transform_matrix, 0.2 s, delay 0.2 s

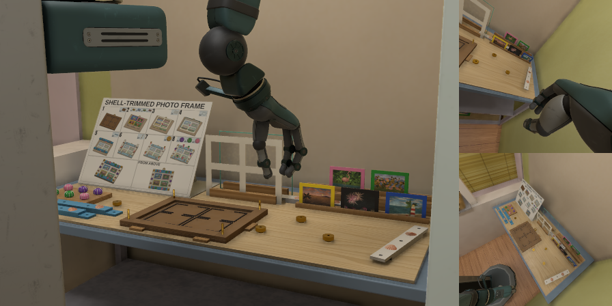R 387 -69 1047, 0 0 -100, 97 -25 0, 21, tips 15 29 124, 21 65 125, 4 65 125. Base. Camera -327 -665 1259, 69 69 -19, 70 -71 -1
matrix: 0.251 0.968 0.001 0.387 0.968 -0.251 0.000 -0.069 0.000 0.001 -1.000 1.047; gripper: 0.021; thumb: 0.015 0.029 0.124; index: 0.021 0.065 0.125; middle: 0.004 0.065 0.125
base: 0.000 0.000 0.000

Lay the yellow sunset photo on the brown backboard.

matrix: 0.251 0.968 -0.001 0.389 0.968 -0.251 0.002 -0.069 0.001 -0.001 -1.000 1.047; gripper: 0.022; index: 0.021 0.066 0.125
base: 0.068 0.000 -0.002
